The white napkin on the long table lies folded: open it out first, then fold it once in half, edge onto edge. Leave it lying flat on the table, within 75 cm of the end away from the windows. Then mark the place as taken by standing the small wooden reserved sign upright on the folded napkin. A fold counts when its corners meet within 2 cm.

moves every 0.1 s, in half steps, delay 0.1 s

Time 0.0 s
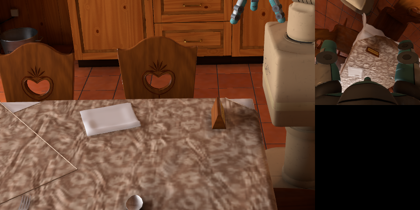C528 R572626635500600500493500400133t500420620i570540620m430540620e641538710

hold
R500506500
R500518500e500518500
R500534500e500536500
R500546500e500544500
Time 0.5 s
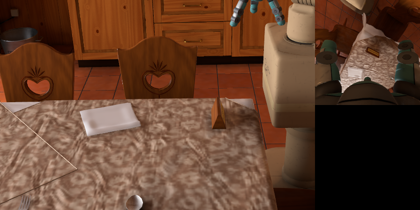C528 R572629635500600500493500400133t500420620i570540620m430540620e640539710

R500550500e497542497
R500546500e499542498
R501536502e503542503
R503520501e506536506
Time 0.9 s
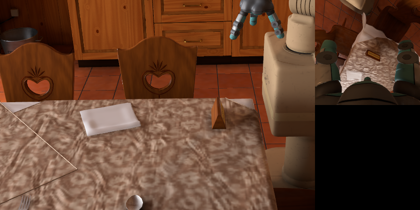C528 R572640635500600500493500400133t500420620i570540620m430540620e640549710

hold
R500500500
hold
hold
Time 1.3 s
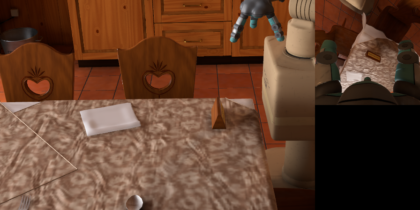C528 R572641635500600500493500400133t500420620i570540620m430540620e641553711

hold
R483520487500492500500t500503500i497498500m503498500
R463542472500484500500t500507500i494497500m506497500
R449556460500478500500t500509500i492495500m508495500
R446560457500476500500t500510499i492495499m508495499
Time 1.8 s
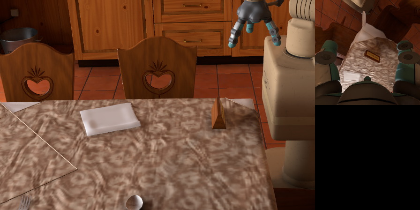C528 R569646632500600500498500400133t500423620i566538620m434538620e636552705

R443564456500476500500t500511499i491495499m509495499
R440566455500474500500t500511500i491495500m509495500
R440566455500474500500t500511500i491495500m509495500
R442566454500474500500t500511500i490494500m510494500
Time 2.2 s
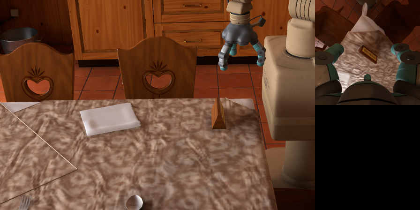C528 R555661621501600500520500402105t500438620i555531620m445531620e616555684

R442566454499474503500t500503500i496498500m504498500
R444562458499476503500t500512499i485492498m515492498
R449554462500478500500t500502500i499499500m501499500
R459546467500482500500t500502500i498499500m502499500
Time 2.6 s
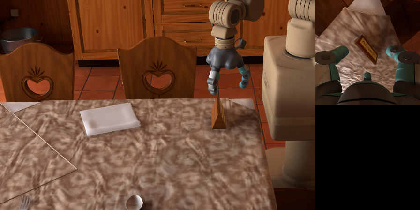C528 R544674612500600500536500407087t500446620i547527620m453527620e604561673

R477526482500490500500i502501500m498501500
R492508496
hold
hold
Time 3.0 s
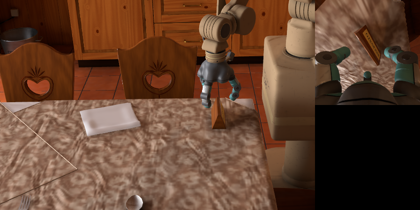C528 R538681608501600500544500410083t500448619i545526619m455526619e598566667

hold
hold
R502498499
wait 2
R501498502
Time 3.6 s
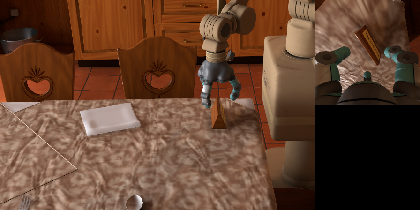C528 R539680608500600500544500410083t500448619i545526619m455526619e598566667

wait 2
R496536499
R494570500
R494574500
R500556500
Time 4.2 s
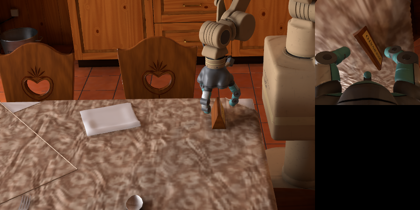C528 R538688608500600500543500410083t500448620i545526619m455526619e594570664

R514530491
R525510481
R538500475
R545498470
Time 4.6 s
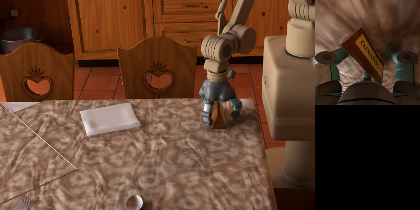C528 R540696606500600500543500410083t500448620i545526619m455526619e592573659

R548498467
R552498466
R550500466
R546500468
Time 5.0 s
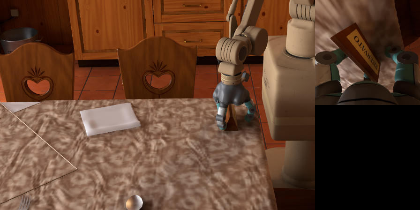C528 R551696599500600500543500410083t500448620i545526619m455526619e597573656

R539500472
R531494479
R509474489
R487452498i499500500m501500500
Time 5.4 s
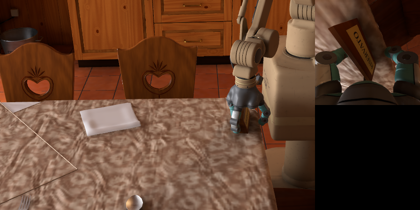C528 R560695593500600500544500410083t500448620i545526619m455526619e601572655

R474438504500494500500t500501500
R469432508498488501500t500502500i499499500m501499500
R451434512498484501500i497498500m503498500
R430438519500482500500t500505499i493496499m507496499
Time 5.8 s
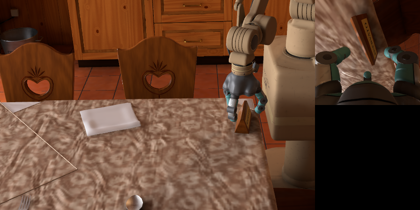C528 R555683593500600500547500412082t500448620i545526619m455526619e603568660

R411454524500480500500t500501500i499500500m501500500
R401468527500480500500t500504500i495497500m505497500
R396482529501480502500t500501501i501500501m499500501
R394492531501480502500t500501500i499500500m501500500
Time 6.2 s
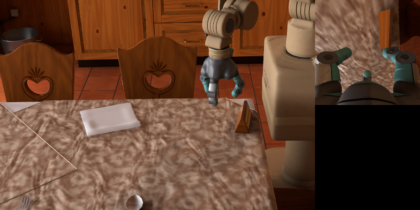C528 R537673598501600500559500420075t500451619i541524619m459524619e599567665

R394502531499480503500t500501500
R394508529498480501500t500502500i499499500m501499500
R394512529500480500500t500502500i497498500m503498500
R394514531501480502500t500505499i494496499m506496499
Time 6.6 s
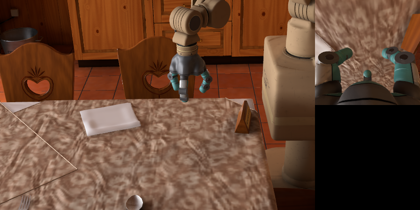C528 R514672604501600500571499430072t500453620i540523619m460523619e588573665

R394516531501480502500t500501500i500500501m500500501
R396520531501482502500i502501500m498501500
R398522530501482502500
R398524530499480503500
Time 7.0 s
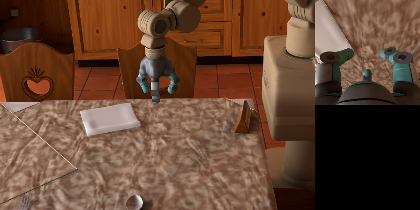C528 R491676610501600500581500441067t500456619i538522620m462522620e575584664

R399526527499480503500
R404526528501482502500
R413524525500484500500
R429520520500486500500
